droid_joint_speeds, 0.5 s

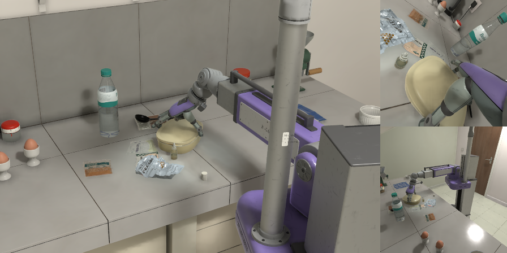R joints -22 90 84 22 -64 -57, 620 296 43, 10 -11 -99, 34 94 -7, 93, tips 26 -23 117, 27 140 92, 3 126 109, -8 26 68, -18 29 64. Torso joints 547. Camera -997 510 906, 88 -13 -46, -14 -99 2

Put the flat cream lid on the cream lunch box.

[0.00, -0.03, 0.001, 0.00, 0.03, -0.01, 0.00, 0.000, 0.000, 0.000, 0.000, 0.000, 0.000, 0.000, 0.000, 0.000, 0.000, 0.000, 0.000, 0.000, 0.000, 0.000, 0.000]
